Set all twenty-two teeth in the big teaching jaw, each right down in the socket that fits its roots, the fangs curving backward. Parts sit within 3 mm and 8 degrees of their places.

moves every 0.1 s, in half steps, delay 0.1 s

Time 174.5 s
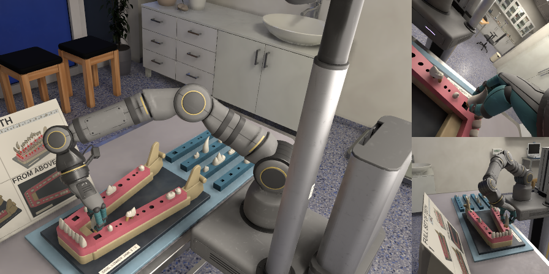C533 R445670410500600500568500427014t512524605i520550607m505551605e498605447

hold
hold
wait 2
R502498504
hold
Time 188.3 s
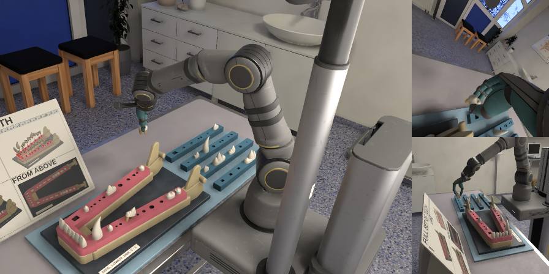C533 R460657501500600501482499598015t513524604i520550605m506551605e529578440

R490540396498408500500
R496548396498412500500
R502552407498422500500
R504554429498442500500i500497500
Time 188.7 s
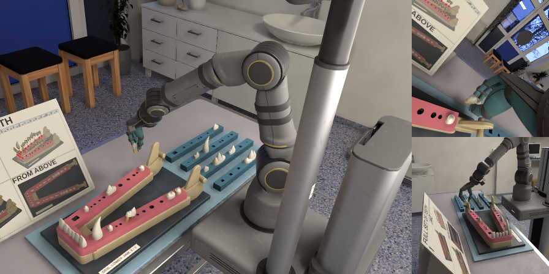C533 R457663484501600501434500575015t513524604i520550605m506551605e537575439

R505546453498462500500
R503530475
Rt501505499
Rt500504500m500498499
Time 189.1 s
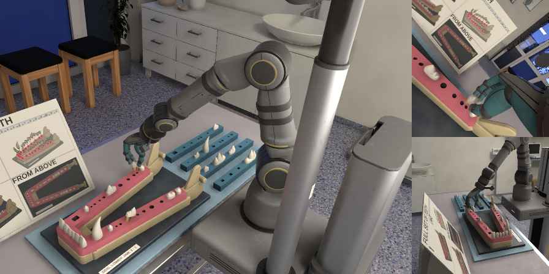C533 R458671474500600500416500555015t513524604i520551606m506551605e538575439

hold
hold
Rt501505499i499498499
hold
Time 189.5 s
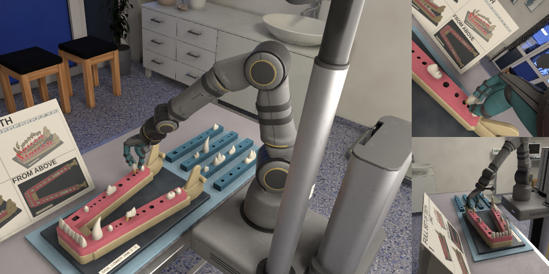C533 R458672473500600500416500554015t513523605i520550606m506551604e538575439

R500500504
hold
hold
R498500502
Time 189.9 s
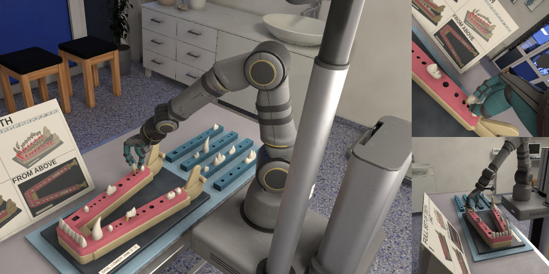C533 R458672474500600500416500554015t513523605i520551605m506551604e538575439

hold
hold
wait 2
R500502502500500502500
R498506502
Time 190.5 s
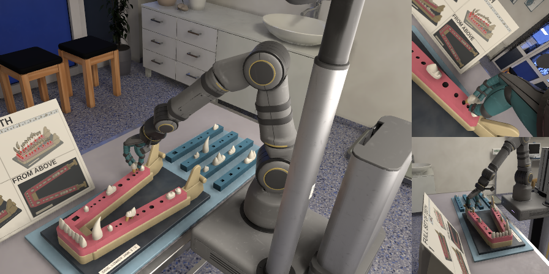C533 R458672474500600500416500554015t513523605i520551605m506551604e537575439

R498510502
R498512502
R500514502
R500514502
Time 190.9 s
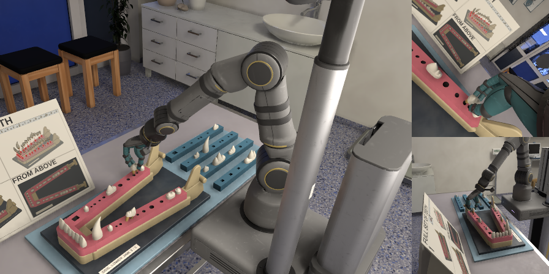C533 R457673474500600500416500554015t513523605i520551605m506551604e536575439

R500514502
R500514502
R500514502
R500514502
